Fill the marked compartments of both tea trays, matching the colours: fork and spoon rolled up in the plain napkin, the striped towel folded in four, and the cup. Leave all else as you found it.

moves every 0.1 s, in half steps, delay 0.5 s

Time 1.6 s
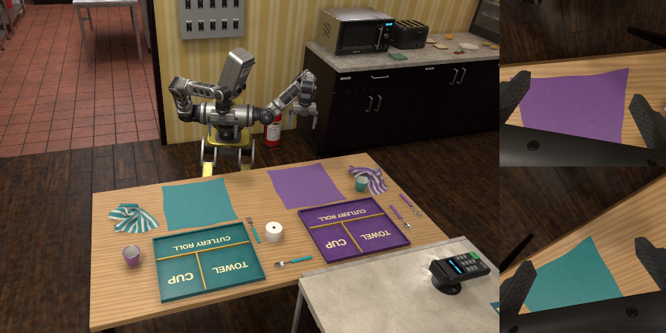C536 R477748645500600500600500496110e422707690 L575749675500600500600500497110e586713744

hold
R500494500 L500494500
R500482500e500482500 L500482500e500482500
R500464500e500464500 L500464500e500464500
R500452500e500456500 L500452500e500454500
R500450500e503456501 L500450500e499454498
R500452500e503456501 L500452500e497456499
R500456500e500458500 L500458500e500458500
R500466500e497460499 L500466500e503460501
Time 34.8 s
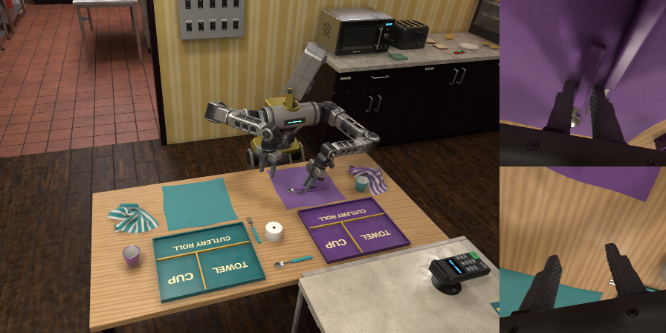C536 R528764594500600500573500432050e469711636 L578797613461591488529500404019e659758659

R526524490500518500500 L510478501
R538532486500524500500 L514472501
R547538485500528500500 L522468499501500497500
R553540484498528501500 L529472495503500494506
R558540486498526501500 L540482485504500486500
R562542488500524500494 L551492472504500479507
R564542492499522498500 L560498464508500473500
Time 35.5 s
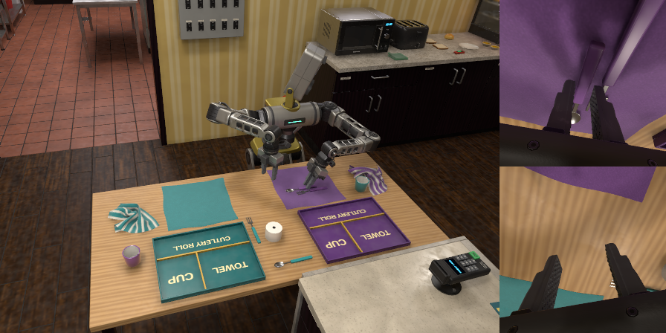C536 R533768592500600500566500425050e474711632 L580794614461591488529500404019e661756660

R567540492499520498500 L565502461508500470500
R567538492499518498500 L567504460508500470500
R563540494500518500496e563508481 L564504462508500470509
R550538495500516500500e554508486 L551508469507500475500
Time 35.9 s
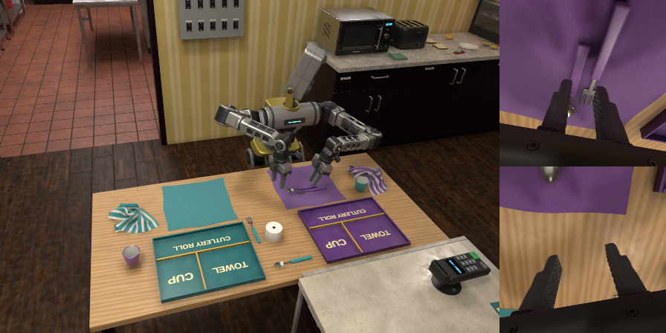C536 R545776589499600500549500413050e486711626 L587789612468594490529500404031e661751659

R537536496499510498500 L537514477505500484500
R519534496499506498500 L520522487501500490500
R506530499 L509526495
R502526499 L502528499
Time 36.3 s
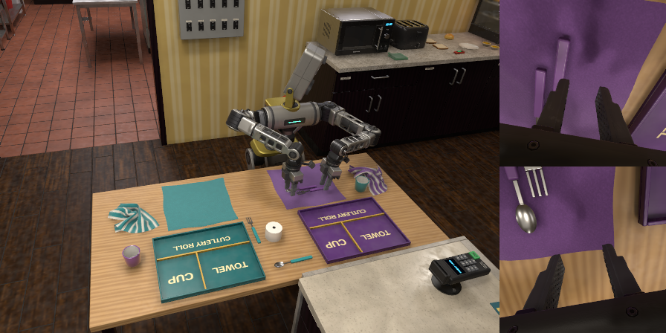C536 R561787588499600500534500406040e500714621 L603789602492600498529500404040e656746656

R501524502e498518492 L500526500
R500518500e495520491 L500520500
R500512500e494516494 L500512500
R500506500
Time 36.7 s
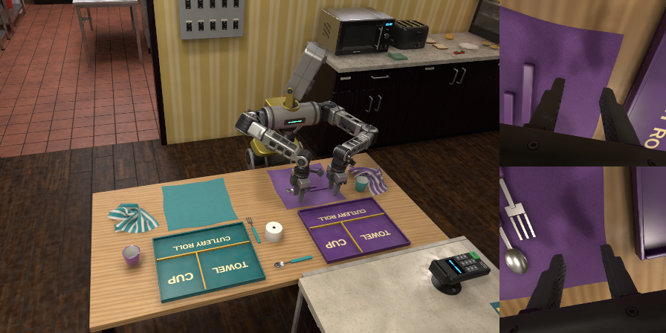C536 R566794587500600500528500404040e505717619 L608794599500600500529500404040e654746655

hold
hold
L500502500
R500502500 L500504500
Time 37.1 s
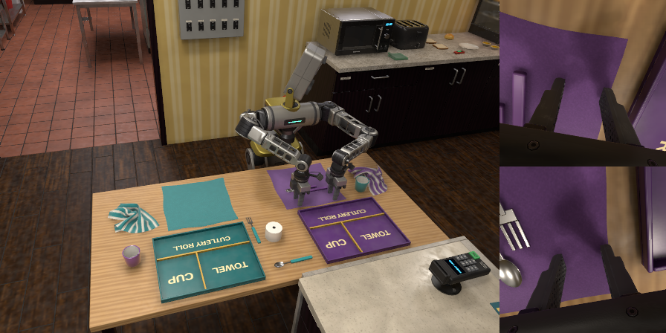C536 R566798587500600500528500404040e504720617 L609798599500600500529500404040e654748655

R500504500 L500508500
L500508500
R500504500 L500510500
hold
R500504500
